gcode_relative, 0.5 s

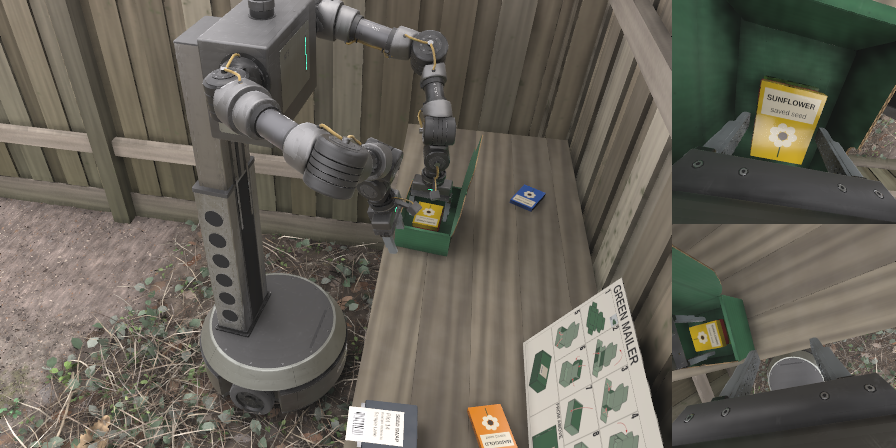R 467 -209 961, 26 20 -94, 0 -98 -21, 70. L 519 53 846, 0 0 -100, -100 2 0, 91. Base. Camera 628 -1322 1948, -21 73 -65, 96 28 1

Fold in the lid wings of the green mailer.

T1 G91 G1 X14.1 Y11.0 Z11.4 A-3.3 B-0.6 C9.0 S67.2
T2 G91 G1 X-5.9 Y1.8 Z34.1 A-0.2 B-0.1 C0.0 S90.9
